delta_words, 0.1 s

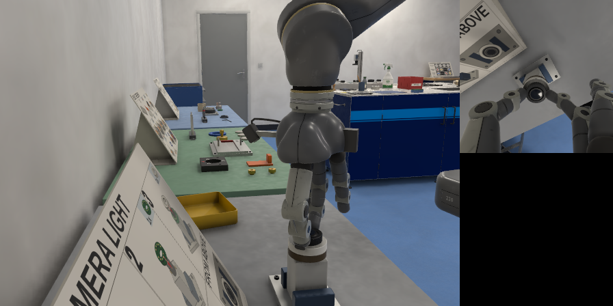R 112 245 540, 0 100 0, 47 0 88, 36, tips 0 -31 175, 30 107 171, 0 28 177, -30 107 171. Base. Camera 376, -1 23 97, 100 2 0

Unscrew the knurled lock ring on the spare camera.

R right 0 ccw 24 close 15t500519494i500496503m500471489r500496503 B500500500
